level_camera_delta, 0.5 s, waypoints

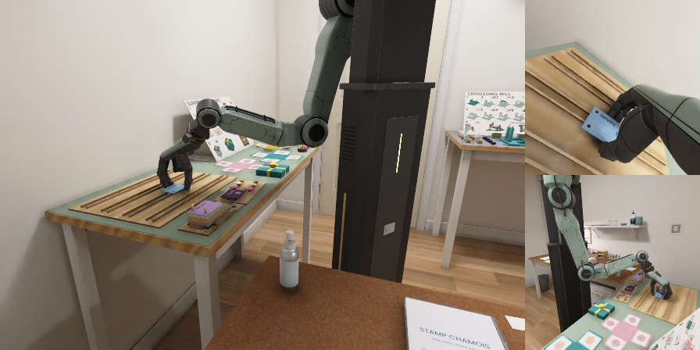R -282 318 928, 0 100 0, -92 0 39, 52, tips 19 19 149, 31 91 150, 8 91 150, -13 48 78. Base. Camera 342, 0 30 95, 100 1 0

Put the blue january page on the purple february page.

R512456482500500499484t501510499i499493499m500495499r500501493 B500500500
